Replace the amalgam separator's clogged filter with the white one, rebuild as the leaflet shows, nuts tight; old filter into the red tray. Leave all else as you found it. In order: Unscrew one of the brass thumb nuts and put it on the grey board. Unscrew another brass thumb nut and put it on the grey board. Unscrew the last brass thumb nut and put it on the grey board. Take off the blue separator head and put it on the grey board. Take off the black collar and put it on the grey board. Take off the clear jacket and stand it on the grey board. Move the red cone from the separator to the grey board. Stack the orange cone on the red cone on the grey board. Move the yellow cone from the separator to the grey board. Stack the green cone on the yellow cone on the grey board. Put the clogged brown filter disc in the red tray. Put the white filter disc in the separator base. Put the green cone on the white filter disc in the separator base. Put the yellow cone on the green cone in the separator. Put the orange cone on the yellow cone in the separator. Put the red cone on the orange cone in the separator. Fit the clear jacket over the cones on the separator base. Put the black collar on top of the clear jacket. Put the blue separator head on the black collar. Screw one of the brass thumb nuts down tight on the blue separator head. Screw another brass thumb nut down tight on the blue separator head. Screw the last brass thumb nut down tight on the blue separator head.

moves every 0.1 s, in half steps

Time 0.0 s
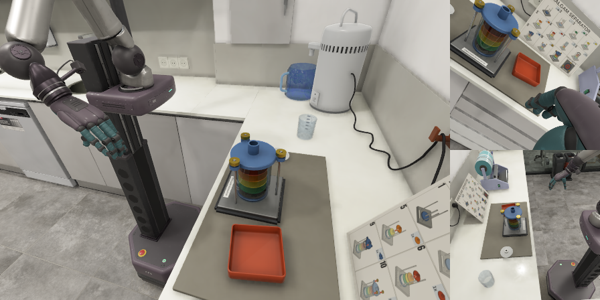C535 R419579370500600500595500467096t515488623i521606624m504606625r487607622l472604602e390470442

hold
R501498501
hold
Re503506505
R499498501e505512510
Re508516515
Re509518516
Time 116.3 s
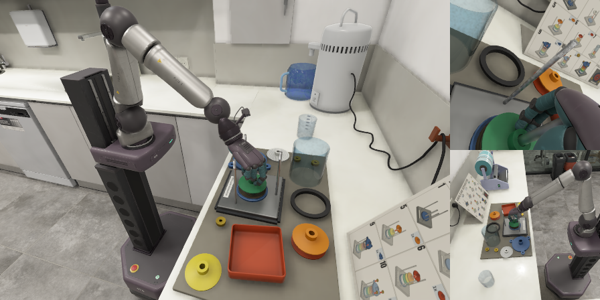C535 R517623383502600498576497435023t515527625i524565626m507564626r490540566l479540559e427519426

Rt500505499i500499500m499498499
Rt501510497i499498499m499497498r500500498l500500499
Rt501515496i499496498m500495497r500500497l500500497
R499498501t501513497m500495498l501500497
R499492501i499493498m500494498r500500497
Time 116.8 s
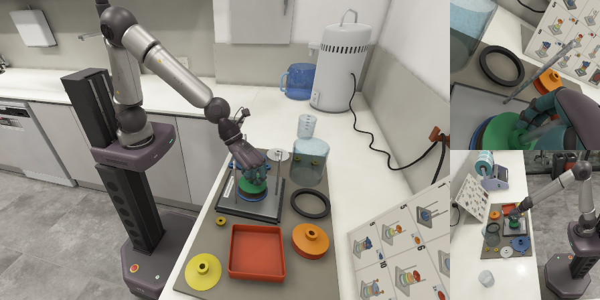C535 R517623383502600498576497435020t515529624i524565625m506564625r490540563l479540556e427519426

R499478501r500500497l501501498
R497460500t501512497l500500498
R497436500r500500497l500500498
R497416500l500500498
R497404500r500501497l500501498
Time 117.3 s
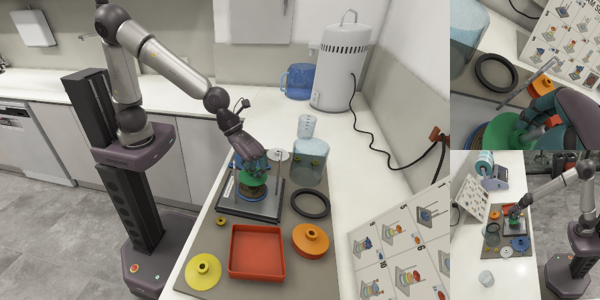C535 R517613383502600498576497435020t515528625i524565625m506563625r490540559l479540553e422517428

R497398500
R497396500
R499394499r500501499l500501499
R495384493
R488378481500498500500
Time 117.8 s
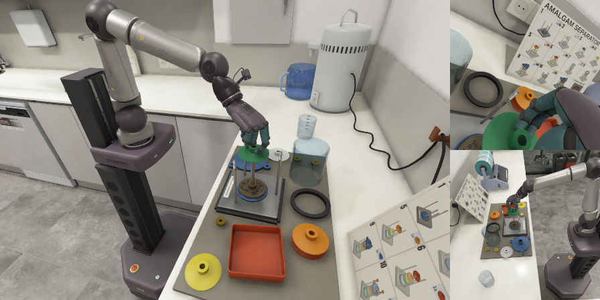C535 R517590382502600498576497435020t515528625i524565625m506563625r490541557l478542551e415514433

R470388455500492500500r500501499
R453406426500488500500e475500492
R440434401500484500500
R432456386501482499500
R431476382501480499500
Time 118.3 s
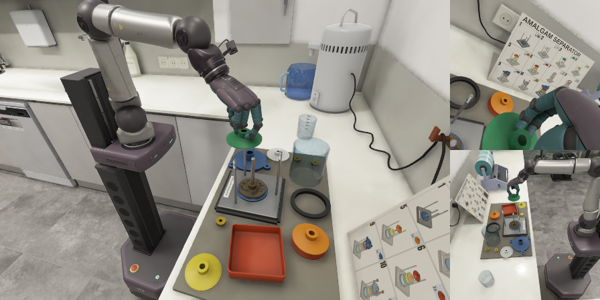C535 R507571367502600498581497442020t515528625i524565625m506563625r490542556l478542551e410514432

R431488379500480500500
R429500381500480500500
R429514381500482500500
R432534386500482500500e478530416
R436554395500484500500e477536415
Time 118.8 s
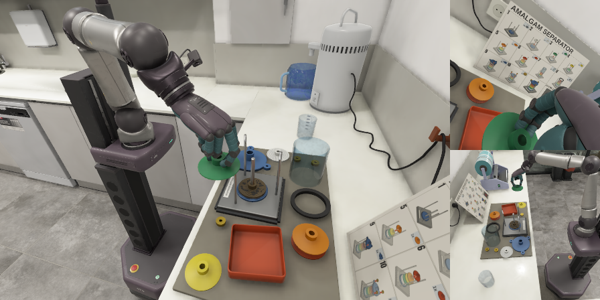C535 R492572340502600499589498454020t515528625i524565625m506563625r490542556l478542551e407519416

R445578408499486499500
R453598423499488499500
R464614441497490500500
R470624455499492501500
R480630469
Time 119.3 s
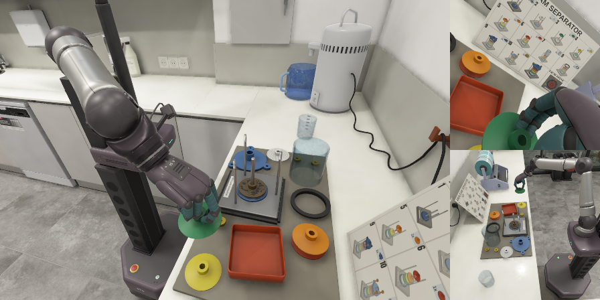C535 R483594323503600499593497463020t515528625i524565625m506563625r490542556l478542551e402527400

R485632478500496500500
R491628489
R493622496
R496600502
R497576503
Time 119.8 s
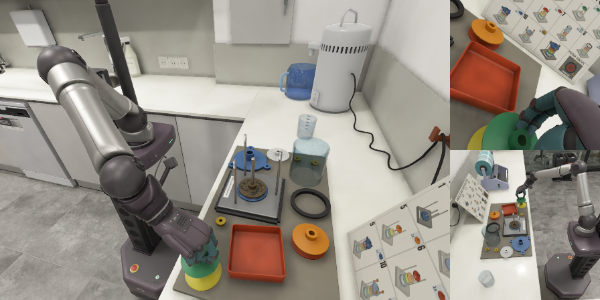C535 R481622320502600500593498465020t515528625i524565625m506563625r490542556l478542551e401536390

R500550503
R499534504
R500518503
hold
hold
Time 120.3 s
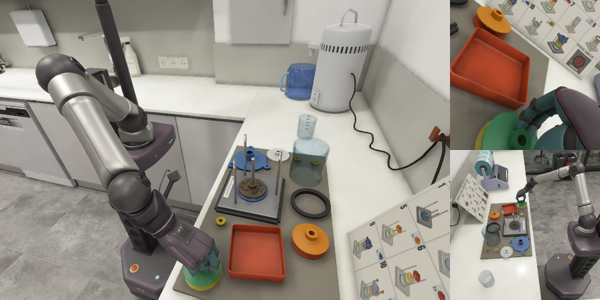C535 R481629320503600499593497464020t515528625i524565625m506563625r490542556l478542551e401539387

R497500503500498500500t501509498i499495499m500496499
R497498503t500503500i500498500m500499500
Rt500499500i500501500m500501500
R499496501500502500500t500497500i500503500m500503500
R499484501t500495500i500505500m500505500
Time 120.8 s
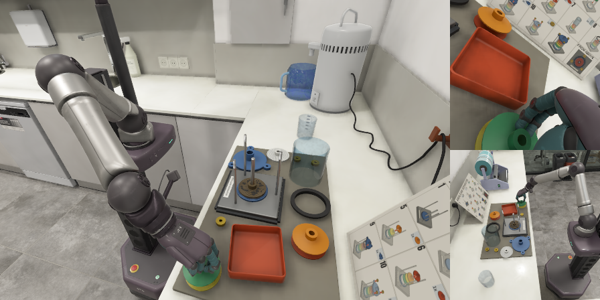C535 R481629320502600499594498465025t515526625i524567626m506566625r490542556l478542551e401539387

R500468503t500494500i500507500m500508500r500500503l501498502
R500460503i500504500m500506500r500499504l500499503
R499462504t500498500r500498507l500498506
R499476501
R497488503r500499505l500500503
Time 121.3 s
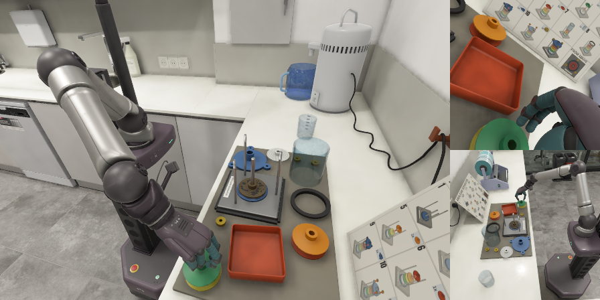C535 R481623320502600499593497464036t515521625i524572626m506572625r490540563l478539557e401536389

Rr500500502l501500502
Rr500500502
hold
Rl500500501
hold
R500498503
R500498506
hold
R499498504
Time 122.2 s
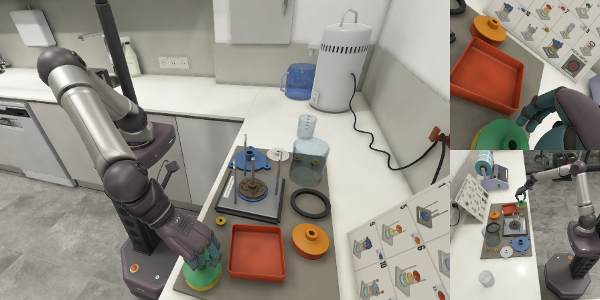C535 R481622320502600499593497464036t515521625i524572626m506572625r490540566l479539559e401536390

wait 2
Ri499502500m500499499
Rt500493501i498510502m499490494
Rt500481501i496522501m499475477
Rt500472499i493526499m499475463
Rt500475497i494522496m502485463
Ri496512497m501495477
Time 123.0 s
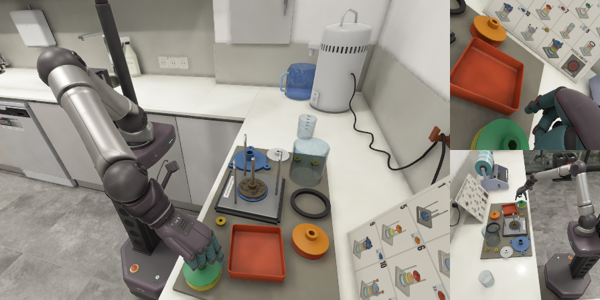C535 R481622320502600499593497464058t515498625i518598626m506546594r490540566l479539559e401536390

Rm500498490
Rm500499494
hold
Rm500501497
R499486501t500517501i499489501
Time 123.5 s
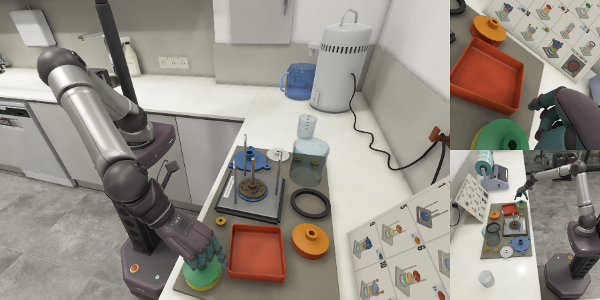C535 R481622320502600499593497464071t515488623i516606624m506543575r490540566l479539559e401536390

R499466501i499489502
R499434504t501514501i500485501
R502404507t500513500i500487500
R505382515501506499500t500514500i500489500
R511372526504512498500t500512500i500489500
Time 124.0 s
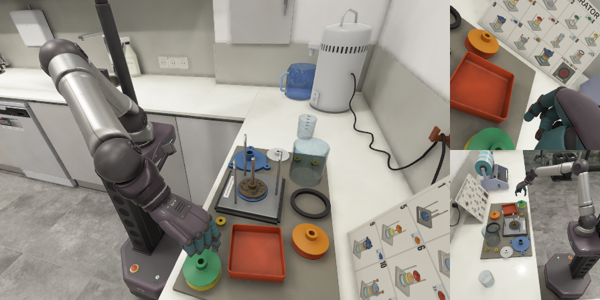C535 R481611321502600499593497464039t515510625i515586625m506544574r490540566l479539559e402531395

R519372541505522497500t500503500i500490500e512454564
R530380559508530497500t500502500i500495500
R538396571511536494500t500502500i500496500
R543416581512542492500t500500499i500497500
R545436585511544491500t501505499i501492499m500500498r500500499l500500499
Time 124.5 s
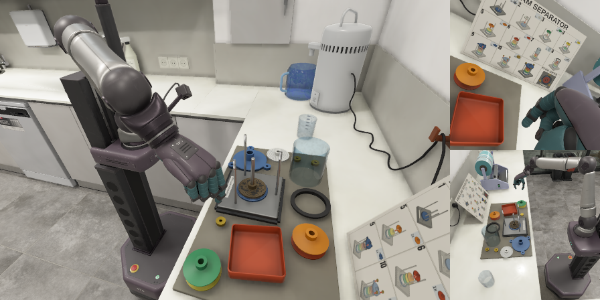C535 R488583333507600505582497443025t515519624i515575626m506544574r490540566l479539559e405521412

R545450588511546491500t500502500i500497500m501500500r499500500l501500500
R545464588511546491500t500500501i500501500m500500501
R543474587511546488500l500500501
R543482587509544487500t500499500
R543486587508544488500r501500500
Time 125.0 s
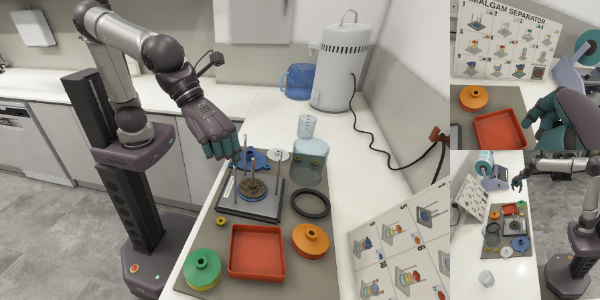C535 R499576352517598508558497419024t515519625i515574625m506544574r489540566l478539560e409515431

R545492588508546488500
R545496588506546487500
R545500588505546486500
R545504588505546486500
R543522584505546486500
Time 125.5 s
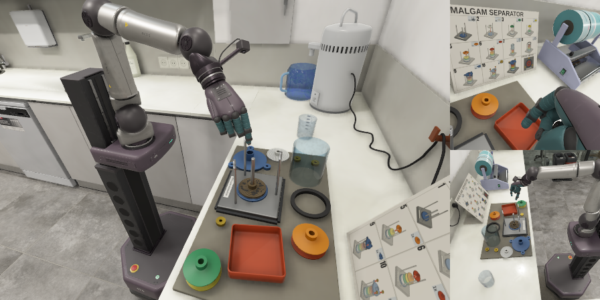C535 R510575372529596505527497404024t515520624i516574625m506544574r491540566l478539560e410513441

R540550578503542487500
R529578561502532489500
R518600534501518493500
R505610512
R499610501
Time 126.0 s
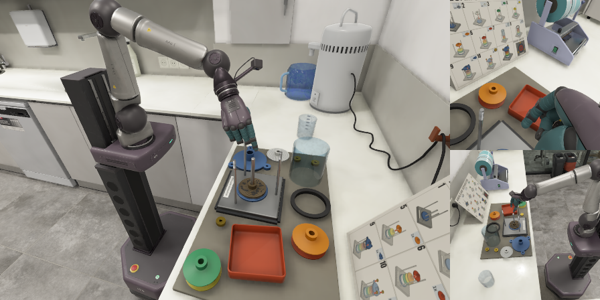C535 R516592383536593499506497400024t515520624i516574625m506544574r491540566l478539560e416514439

R496606499e538510467
R497602500
R496600499
R497600500
R497592500
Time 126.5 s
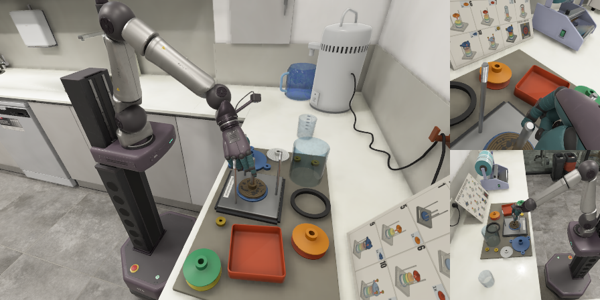C535 R516615383536593499506497400024t515520624i516574625m506544574r491540566l478539560e425516432

R497580503
R497560500
R497544500
R497526500
R497512500
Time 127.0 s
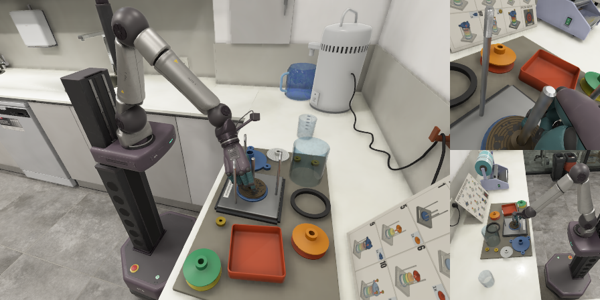C535 R516628383536593499506497400024t515520624i516574625m506544574r491540566l478539560e433520430

hold
hold
hold
R497502497500502500500t499505500i499495500
hold
Ri500495500
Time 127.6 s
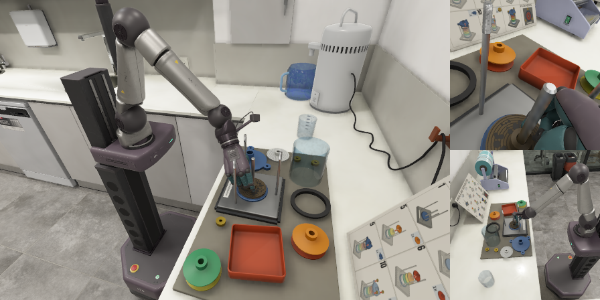C535 R516629383536593500505498400020t516521625i515570626m506544574r491540566l478539560e434520429

R498502496t499505500i500494500
Rt499505500i500494500
Rt499505500i500494500
Rt499506500i500500499
Rt499507499
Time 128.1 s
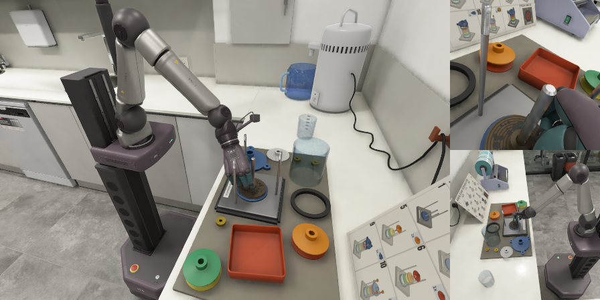C535 R516628383536593500505498400015t516525625i515566626m506544575r491540566l478539560e434520429

Rt499507499
Rt499507499
Ri500501500
Rt499511497i501490498m500500498r500500499l500500499
Rt500521493i503479493m500500497r500500497l501500497
Rt502530488i505471488m500500497
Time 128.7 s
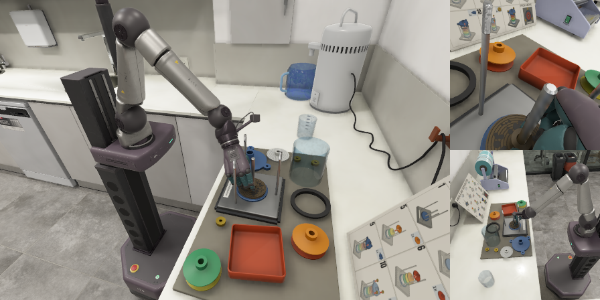C535 R516629383536593500505498400010t517530624i515566625m506544573r491540565l479539559e434520429

R497498497m500500497r500500497l501501497
R496494499i505472489m500500497r500500497l501500498
R496490499m500500497l500500498
R496484499500500500500t501522492i504479493m500500497r499500497l500500498
R499478499t501524491i502477491m500500497l500500498
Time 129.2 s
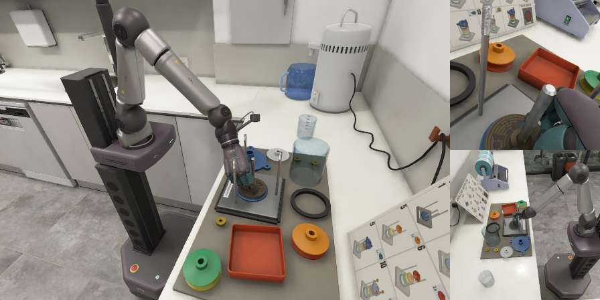C535 R516628383536593499505498400009t516530624i517565625m506544569r491540561l479540555e433520430

R499474499t502527490i502475490m500500497r500501497l500501498
R499474499t503530487i504472488m500500497l500501498
R497476497t503530488m500500497r500501498l500501498
R496480499m500501498
R497486497t504530488m500501498r499501499l500501499
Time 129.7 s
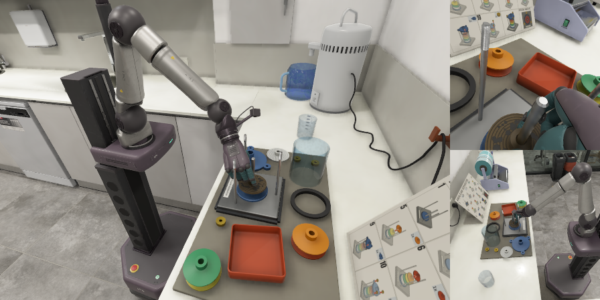C535 R516624383536593500505498400009t514530624i520564625m506544564r490541557l478541552e430518431

hold
Rt507530488r500501499
hold
R497492497t508529489i500474489r500502499
R499476499t508526490i499477490
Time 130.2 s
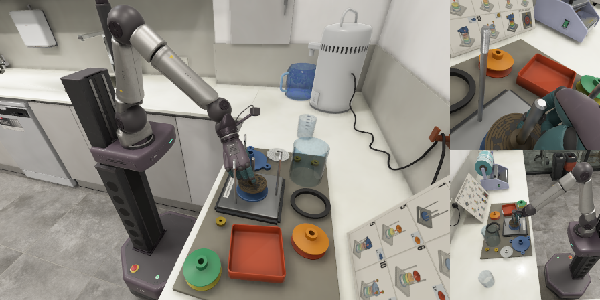C535 R516623383536593500505498400010t515530624i518564625m506545562r490542556l478542551e430518431

R499454499t507524491i500479492
R497432500t503523492i503482494
R497418500t501522492i503483494
R499412499t501521493
R499410499t500520493i503483494
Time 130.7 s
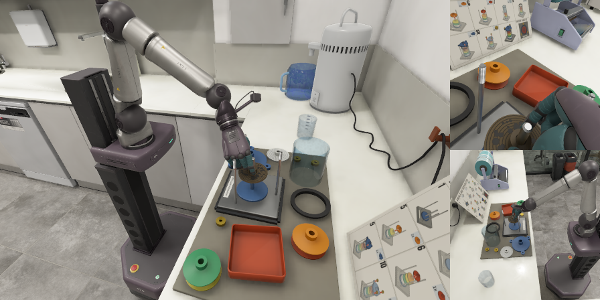C535 R516610383536593499505498400010t519529624i515565625m506545562r490543556l478542551e423516434

R499410499
R499408499t500519494i502484495
R499398499i503484495
R498390493500496500500
R494390476500486500500
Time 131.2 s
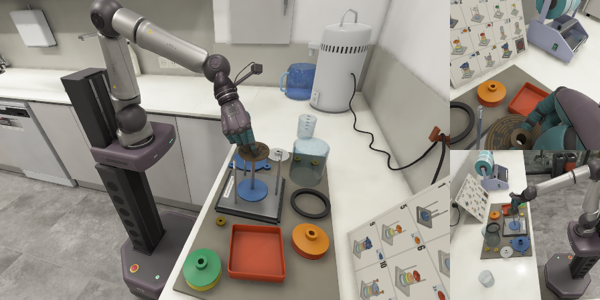C535 R516592382536593499505497400010t518529624i515565625m506545562r490543556l478542551e415513439

R496402453500474500500
R496430432500464500500
R495458421500456500500e494506465
R495484415500454500500
R495498412500452500500
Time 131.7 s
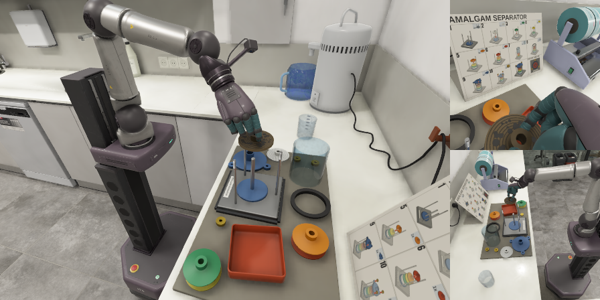C535 R516575369534594509531498405010t518530624i516565625m506545562r490543556l478542551e412514435

R496506414499452499500
R495514415499452499500
R495520415499452499500
R495528415499452499500
R495540415499452499500
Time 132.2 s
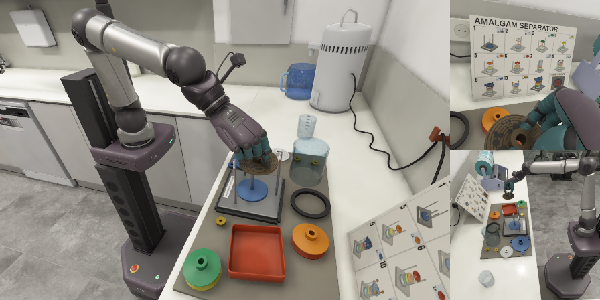C535 R515579351529594521563498422010t518530624i516565625m506545562r490543556l478542551e413520415

R494554417500452497500t500518494
R494576420501454499500
R496594424500458500500
R496612438500464500500e505596395
R499622453499472499500
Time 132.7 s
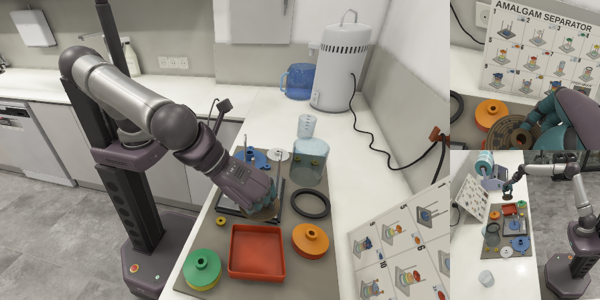C535 R514596333520593530585498447010t518530624i516565625m506545562r490543556l478542551e413538389

R498622472499480499500
R499614483499488499500
R498590493
R499566499
R497536500
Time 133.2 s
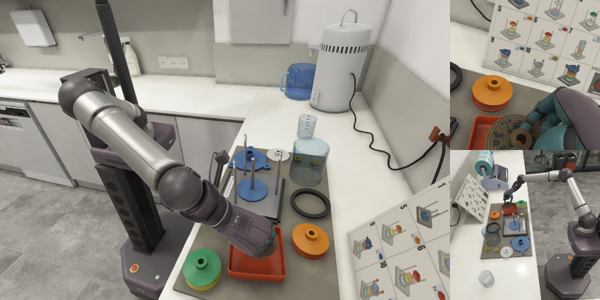C535 R514619329518593531590498456010t518530624i516565625m506545562r490543556l478542551e414551378

hold
hold
hold
R501510511t499517495
R502522518t499516495i502485495
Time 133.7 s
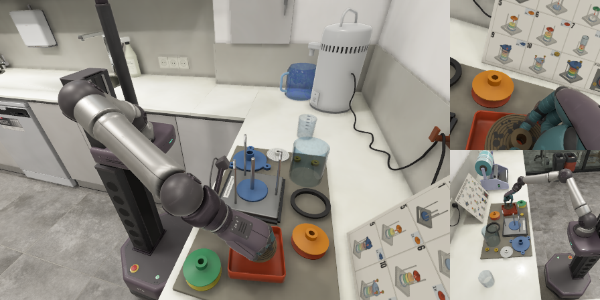C535 R514623329518593531590497456010t517530624i516565625m506545562r490543556l478542551e414552377

R501542520t499515495
R501550514t500515496i501486496
R499550507t501514496i502486496
R499538504
R497528503
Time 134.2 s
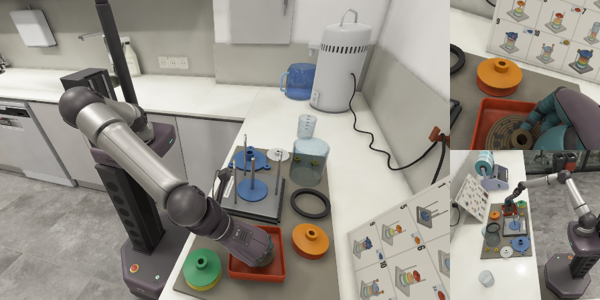C535 R515633331518593531590497456011t516529624i516565625m506545562r490543556l478542551e413555375

R497518503
R497510503
R500504503
hold
hold
R499500501t500507498i501493498
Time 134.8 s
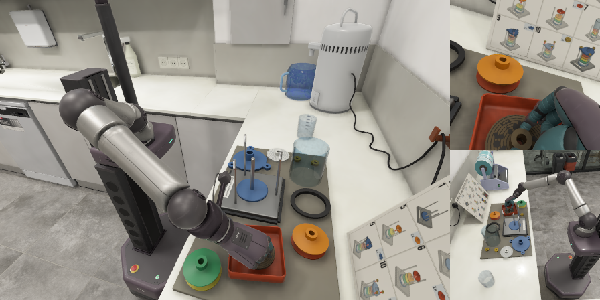C535 R515635331518593531590497456011t517529624i516566625m506545562r490543556l478542551e414556375

R497498503t499500500i500499500
R497496503t500498500i500502500
R497494503t500496500i500504500
R500482503t499493500i500506500m500499503r500499502l500499501
R500470503m500499506r500496504l500500503
R500462503t499496500i500502500r500499505l500499504
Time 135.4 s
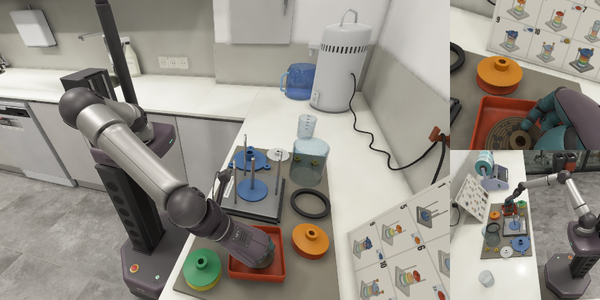C535 R515632331518593531590497456020t516522624i515572625m506544565r490542558l478541552e413555375

R497466503t499499500m500500506r500499503
R497476503m500500506r500501504l501497504
Rl501498503
Rr500501503l501499503
Rm500500501r500500502
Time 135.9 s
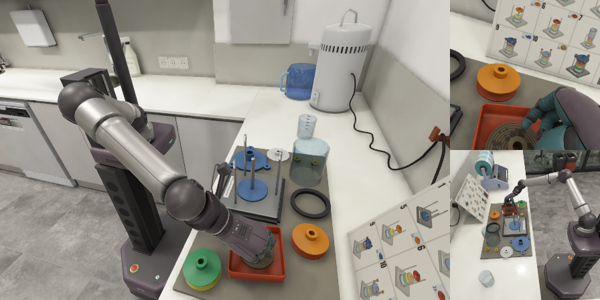C535 R514628331518593531590497456022t515521624i516572625m506544573r490541563l479539558e413553377

Rm500500501l500500502
Ri499500500r500499501l500500501
Rt499496501i500505501m500500505r500499501
Rt499486502i502514502m499504522
Rt500476501i505524501m498526543
Rt500473498i506526498m499549544
Rt501481497i506518497m501556526
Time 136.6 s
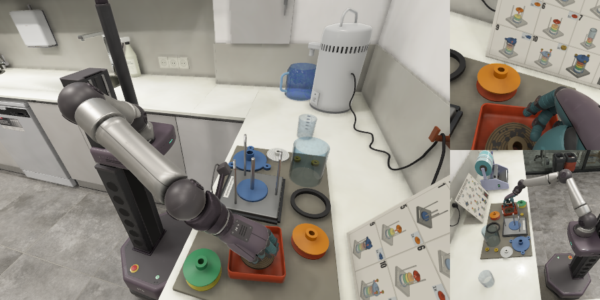C535 R514628331518593531590497456070t515498626i520597627m504568618r490540566l479539560e413553377

Rm502535506
Rt500496499i502503499m501518500
hold
hold
R500476503t500505502i500494501m500494500
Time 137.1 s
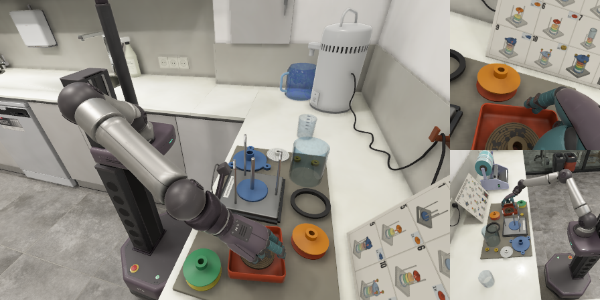C535 R514628331518593531590497456096t515488623i523605625m506607626r490540566l479539560e413553377

R500452503t500511502i500487501m500488500
R500416503t500511501
R499392507t500511500m500489499
R504374517499500501500i500493499m500489500
R506368529i500490500m500489500
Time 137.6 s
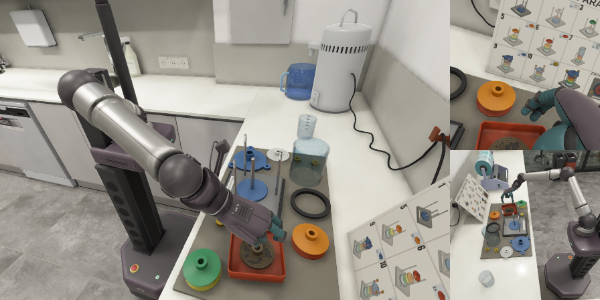C535 R515614331518593531590497456074t515502627i523591626m506591625r490540566l479539560e414546382

R514372547496502502500t500504498i500496500m500495500e503442551
R518378564495504503500t500508500i500496500m500496500e502438561
R526392585493506505500t500504500
R529408600492508506500t500504500
R532428614490508505500t500504500m500498500
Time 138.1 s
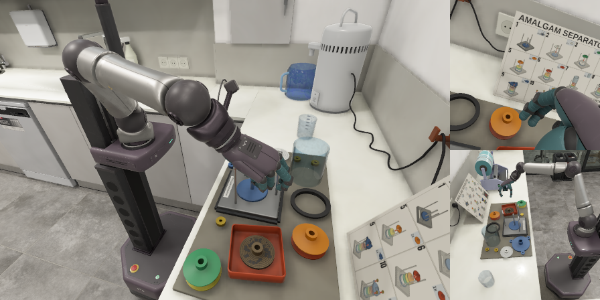C535 R519585346516595526588498453057t515510624i523582626m506582625r490540566l479539560e415531396

R537442624489508506500t500510499i500496499m500495499r500500498l500501498
R540458629489508506500t500501500i501500500m501500500r500500501l501500500
R540472632489510506500r500500501
R539484634489510506500i500502500l500500501
R540490635489510506500
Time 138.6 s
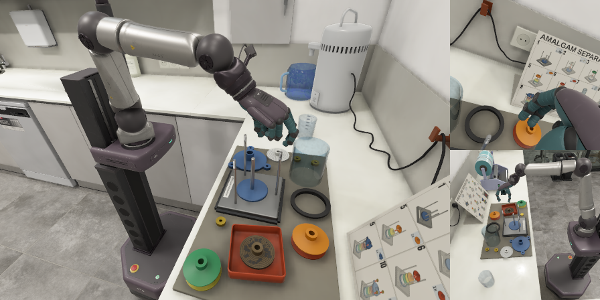C535 R528577373513598517585498447054t515513624i524582625m507581625r490540566l479539560e418520417

R540496635489508506500t500499500
R542502634489508506500e520486555
R540510632489508506500e525492547
R539518631489510509500e532498539
R539534628489510509500e540502533
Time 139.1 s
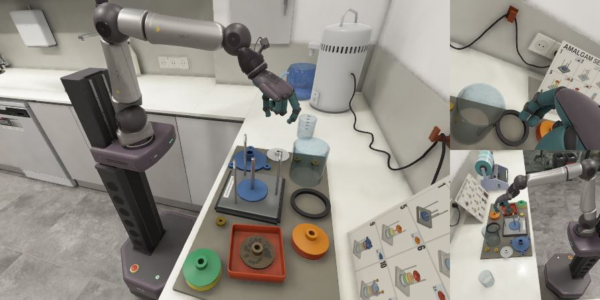C535 R537578399509599509581497442055t515512624i523582625m507581625r490540566l478539560e422517430

R537546624491510508500
R535566614492508506500
R532582603492508506500
R526598588493506505500
R521610572495504503500
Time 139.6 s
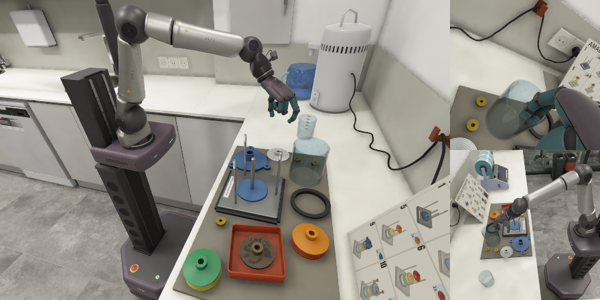C535 R545593427503600501577498436055t515512624i523582625m507581625r490540566l478539560e435519435

R514622553496504502500
R509628541
R504626525499502501500e561534506
R502616515e557534502
R499594504
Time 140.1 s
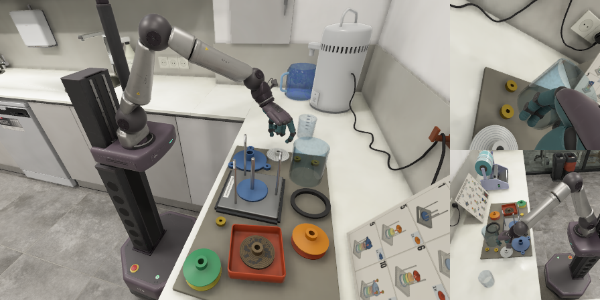C535 R548620436502600498576498435055t515512624i523582625m507581625r490540566l478539560e448526438

R497568500
R497536500
R497514500
hold
hold
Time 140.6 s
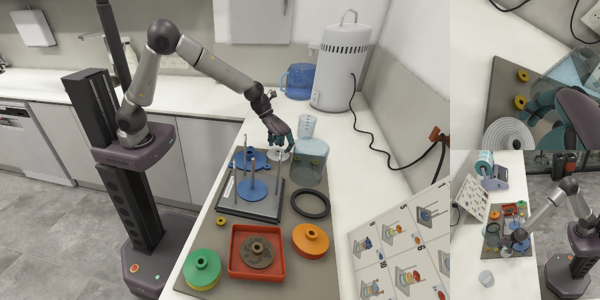C535 R548630436502600498576498435055t515512624i523582625m507581625r490540566l478539560e452528439

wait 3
R496498496
hold
R497498495
hold
hold
